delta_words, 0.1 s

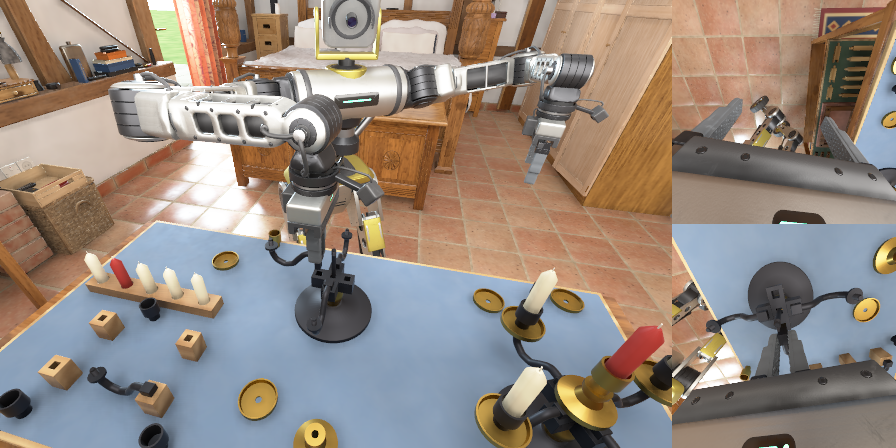R -27 338 389, 0 100 0, -23 0 -97, 13. L 466 322 680, 0 100 0, -45 0 -89, 110. Base. Camera 488, 1 59 81, 100 -1 0

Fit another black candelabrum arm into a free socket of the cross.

R down 6 away 1 tipaway 0 close 13 L right 0 B500500500
